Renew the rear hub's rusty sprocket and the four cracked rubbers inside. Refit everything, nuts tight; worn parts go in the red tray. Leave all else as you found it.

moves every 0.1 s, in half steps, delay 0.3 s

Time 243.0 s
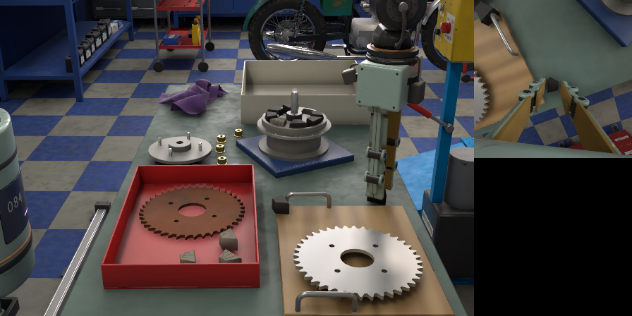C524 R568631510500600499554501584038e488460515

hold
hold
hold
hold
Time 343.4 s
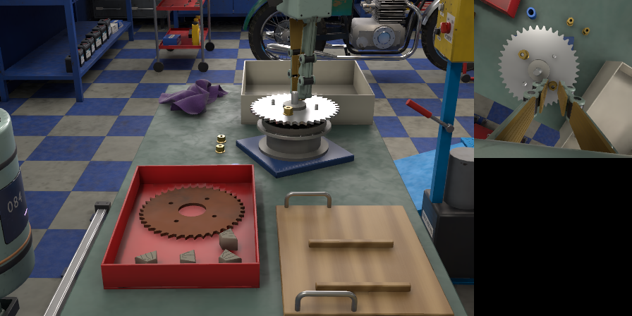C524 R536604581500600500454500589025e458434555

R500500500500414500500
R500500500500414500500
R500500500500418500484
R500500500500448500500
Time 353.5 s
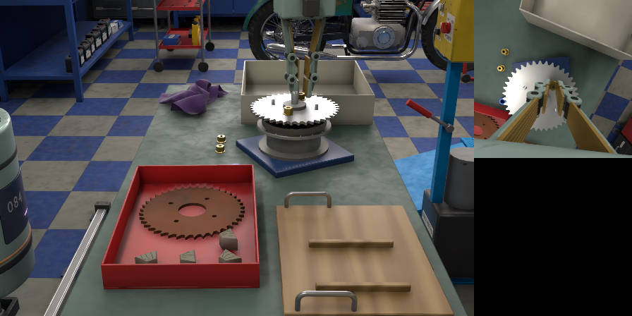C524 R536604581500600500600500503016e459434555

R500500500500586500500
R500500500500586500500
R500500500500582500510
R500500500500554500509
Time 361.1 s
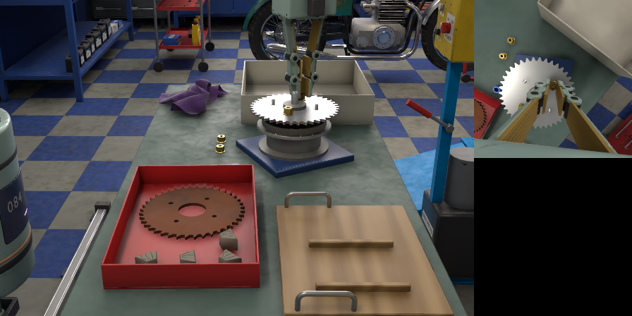C524 R536604581500600500594500534016e458435555

R500500500500586500500
R500500500500584500500
R500500500500580500500
R500500500500554500500
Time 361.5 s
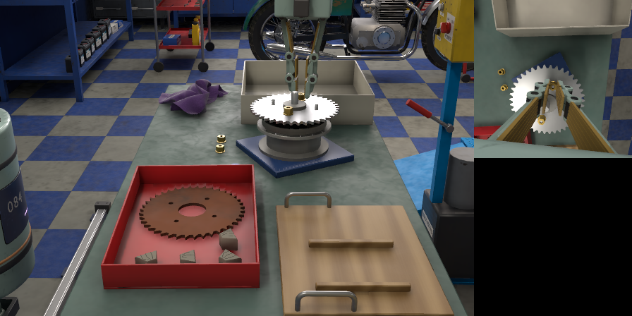C524 R536604581500600500596500473016e458434555

hold
hold
R500500500500502500500
hold
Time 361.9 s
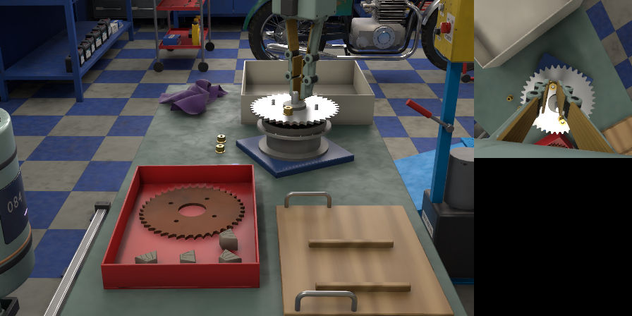C524 R536604581500600500570500429017e459434555

R500500500500502500510
R500500500500502500509
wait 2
R500496500
R498472500
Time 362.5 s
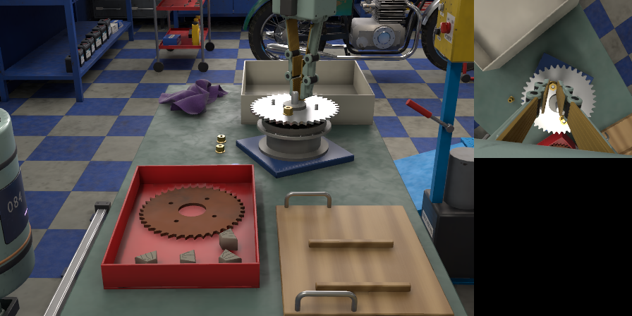C524 R536604581500600500569500428027e459434555

R494448501500494500500
R478448503500470500500
R462472506500440500500
R449498508498420500500
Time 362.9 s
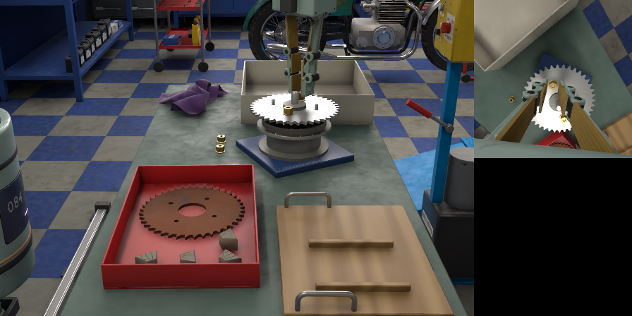C524 R536601581500600500569500428027e457434554

R441510509498412500500
R439516511500412502500
R441516509500412502500
R441516509500410502500
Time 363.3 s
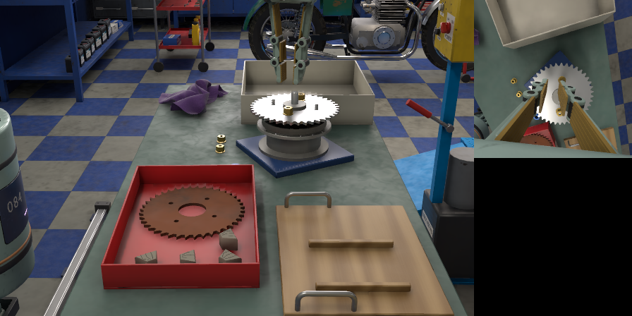C524 R526596582501600500596499471027e448427554

R441518509498410502500
R441520509498412502500
R443524509500410502500
R447528508500410502500
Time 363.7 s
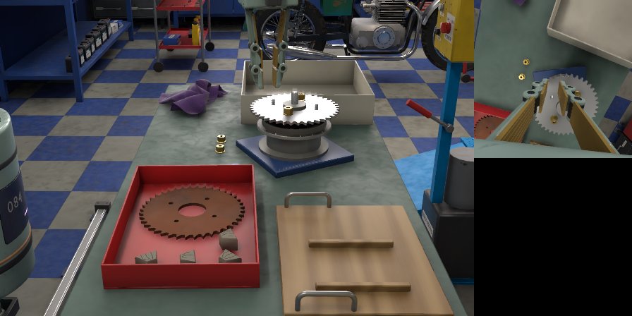C524 R514600584501600500594499534027e443424556

R453534507500412502500
R456542506498412502500
R460548506498412502500
R460550506500410502500
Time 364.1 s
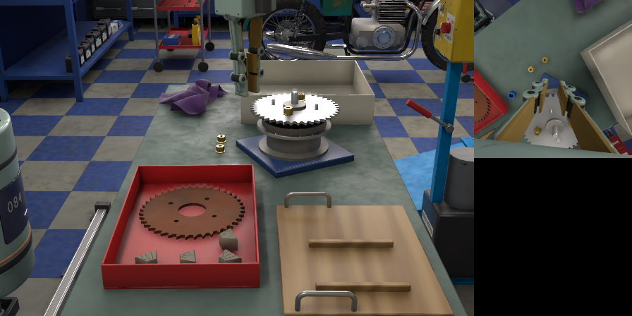C524 R503605586502600500555499583027e441423558

R462550506500410502500
R462548506500410502500
R465548507500414502500
R474532504500444502500
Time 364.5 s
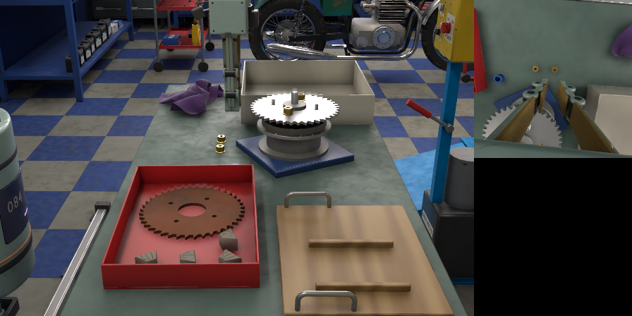C524 R495616587501600500495500600027e444427563

R490512501500478500500
hold
hold
hold
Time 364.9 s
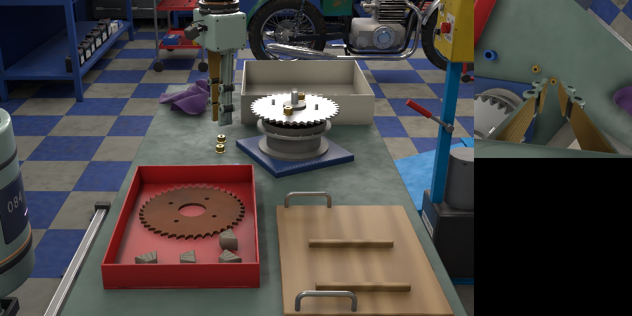C524 R490622588500600500455500589027e447430566

hold
R498518500500524500500
R498536500500546500500
R498546500500550500500
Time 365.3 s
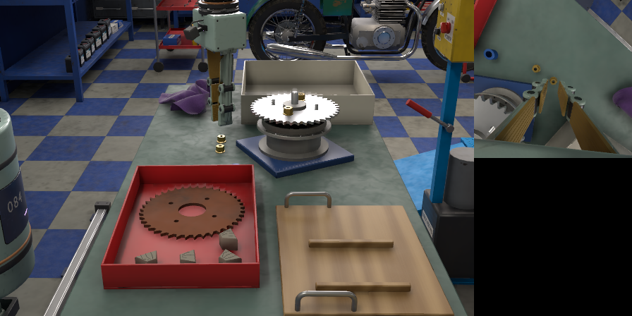C524 R490622588500600500455500589027e447430566

R500536500500538500500
R500528498500520500500
R502520500502506500483
R500512500
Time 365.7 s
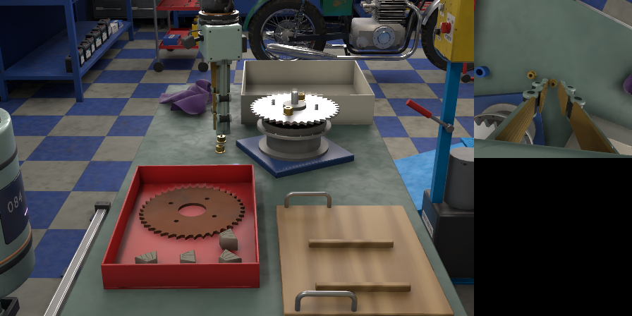C524 R490630588500600499484501599027e453435569

R500504500500500500500
hold
hold
hold
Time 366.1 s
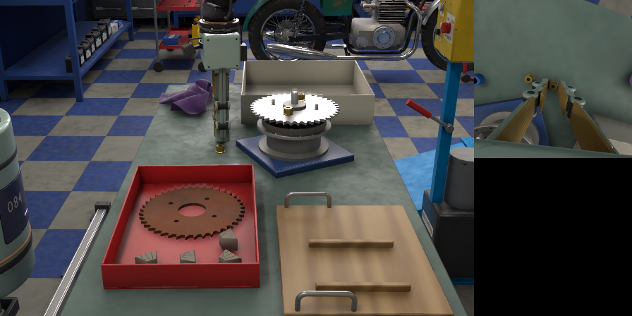C524 R490633588500600500486500599027e455437570

hold
hold
hold
R498500500500500500493
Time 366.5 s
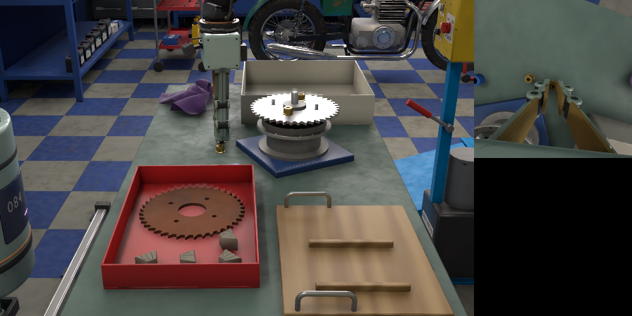C524 R490633588500600500487500599016e455437570

hold
R500500500
hold
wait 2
R502472500
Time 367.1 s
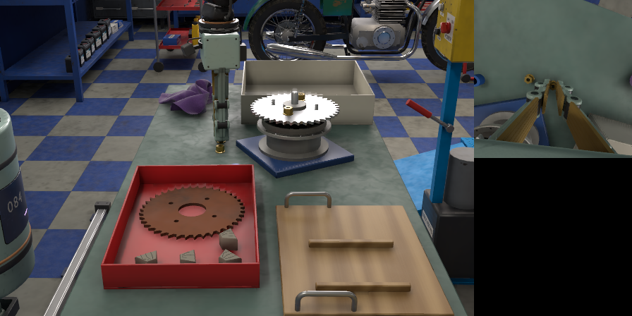C524 R490633588500600500487500599016e455437570

R504446497500496500500
R507434495500470500500
R513448494500442500500
R517458491500424502500
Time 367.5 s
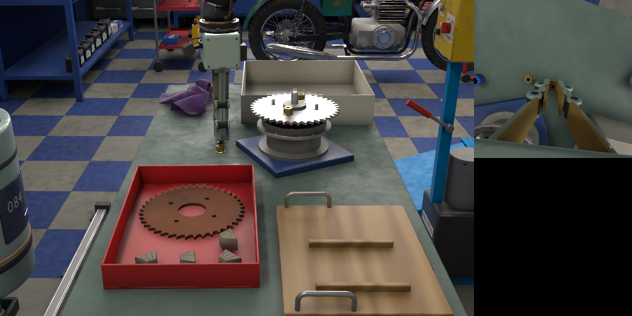C524 R490631588500600500487500599016e454436570

R517462489500418500500
R519466489500418500500
R521466489498418500500
R521466489498418500500
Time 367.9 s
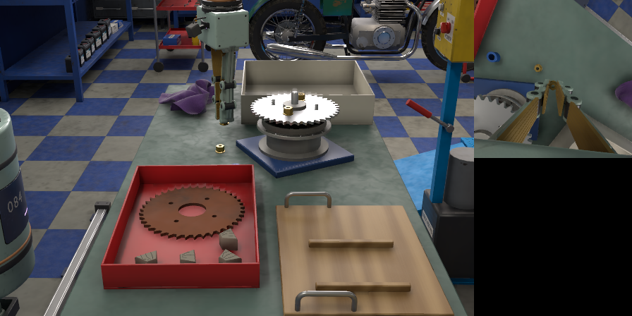C524 R492620587500600500454500589016e446428564

R521466489500416500500
R521466491500416498500
R521468489500416498500
R522470487498418498500
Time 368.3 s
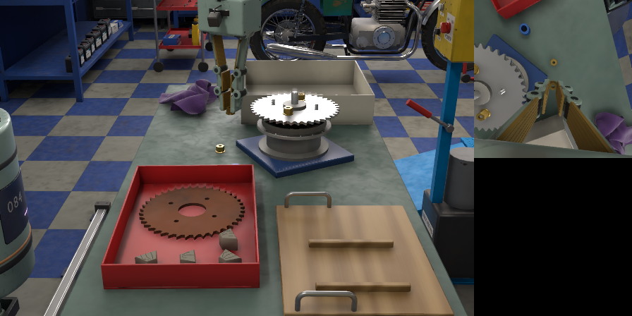C524 R497612584500600500409499542016e443424559

R524472486498418500500
R525474488500420500500
R524476486500420500500
R528476484500420500500
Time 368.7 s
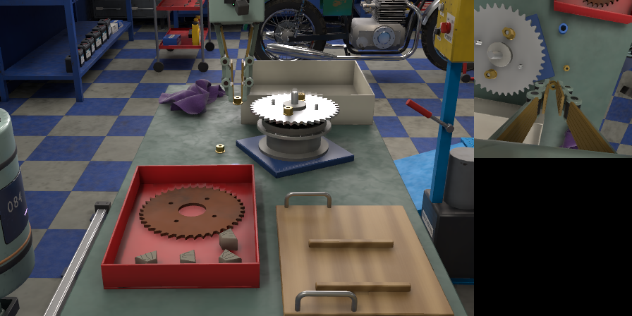C524 R501605582500600500401500483016e440422556

R530478483500420500500
R530482485500420500500
R530484483500420498500
R532484483500420498500
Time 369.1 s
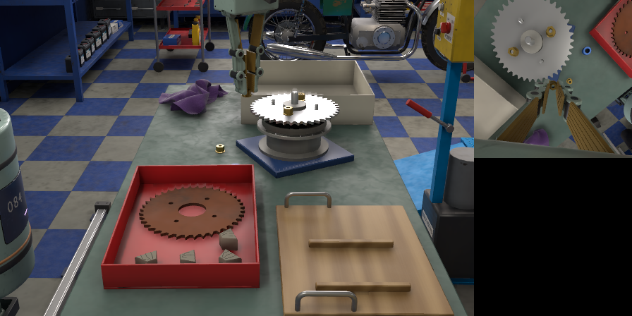C524 R506600579500600500427500432016e440421552

R532484481500420498500
R532484483498422498500
R526488486498434498500
R515494492500464500500
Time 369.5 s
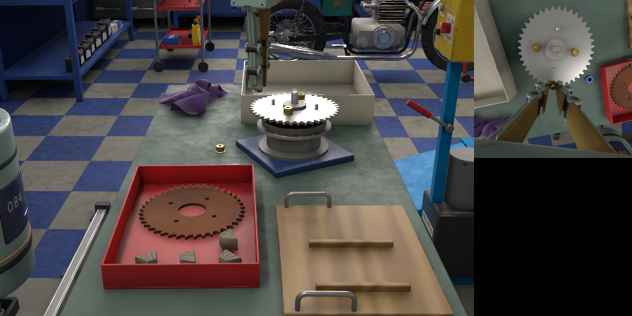C524 R512597576500600501469500405016e441421550

hold
R500500500500500498500
hold
hold
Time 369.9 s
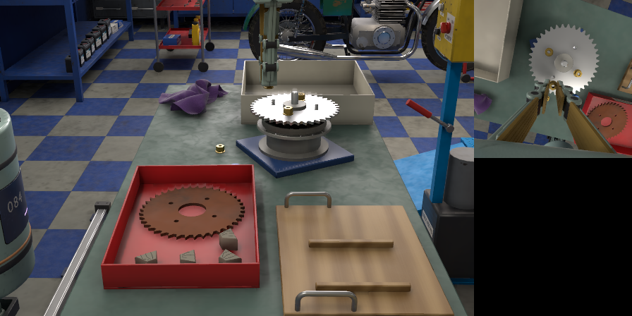C524 R517594573500600500512500401016e442422549

R510520502
R519538503
R519542503
R506528501
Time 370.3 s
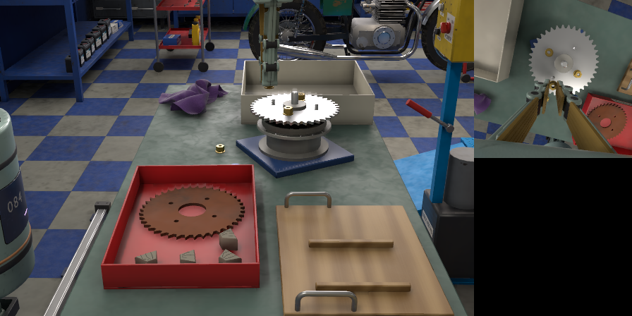C524 R517594573501600500512500401016e443422549

R500518500
R500518500
R500512500
hold
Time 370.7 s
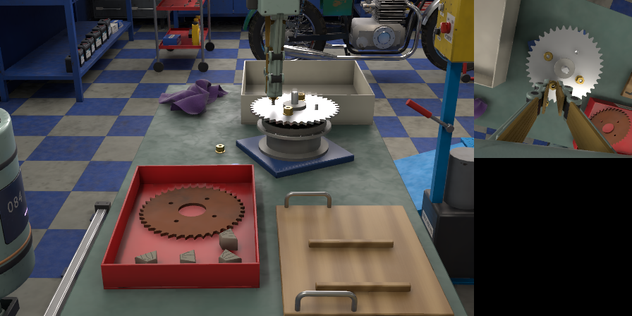C524 R520601574500600500512500401016e449426550

hold
R500502500500534500500
R500502500500570500500
R500502500500588500500
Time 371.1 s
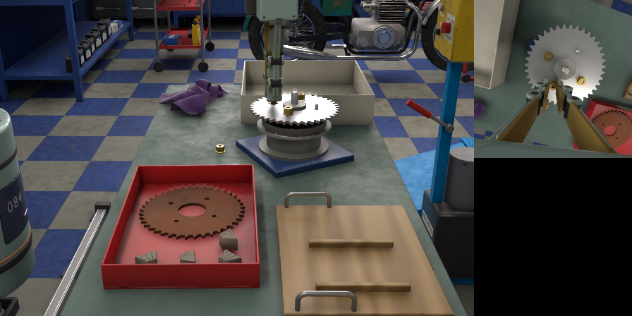C524 R520603574500600500512500401016e449427551

R500502500500588500500
R500502500500588500500
R500502500500588500500
R500502500502586500500
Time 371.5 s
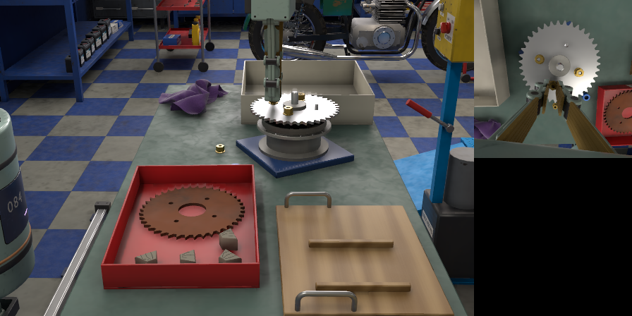C524 R520603574500600500466500406016e449427551

R500502500500586500500
R500502500500588500500
R500502500500588500500
R500502500502588500500
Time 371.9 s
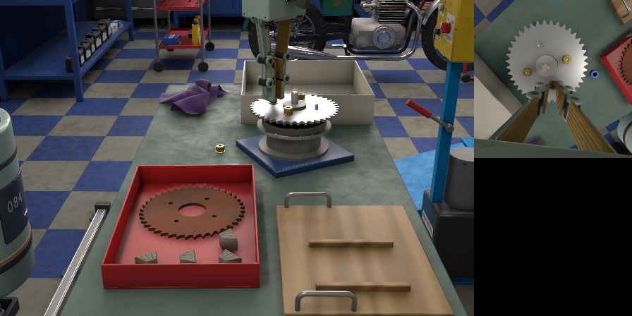C524 R520603574500600500418500443016e449427551

R500502500500586500500
R500502500500586500500
R500502500500586500500
R500502500502588500500
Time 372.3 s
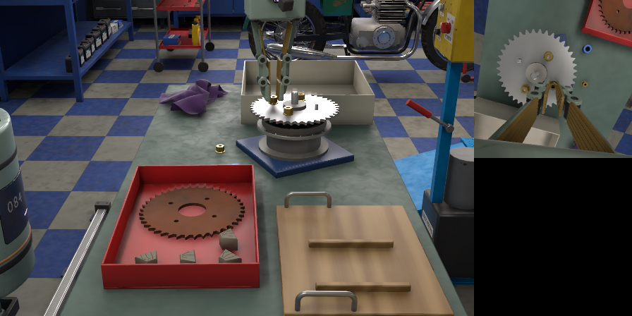C524 R520603574500600500400500503016e449427551

R500502500500588500500
R500502500500588500500
R500502500500586500500
R500502500502586500500
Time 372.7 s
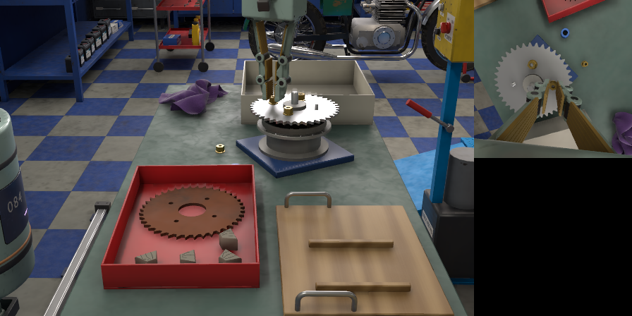C524 R520603574501600500420501561016e449427551

R500502500500586500500
R500502500500588500500
R500502500500588500500
R500502500502588500500
